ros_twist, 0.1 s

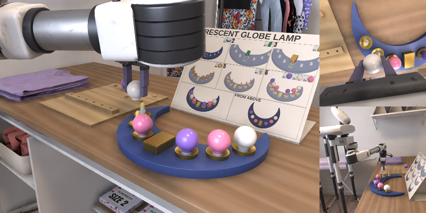R 584 -50 119, 0 0 -100, 3 -100 0, 47. Base. Camera 72 -578 337, 71 61 -34, 66 -75 1

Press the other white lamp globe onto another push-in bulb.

twist: {linear: {x: -0.042, y: -0.054, z: -0.112}, angular: {x: 0.00, y: 0.00, z: 0.00}}
gripper: {position: 0.037}
cmd_vel: {linear: {x: 0.000, y: 0.000}, angular: {z: 0.00}}
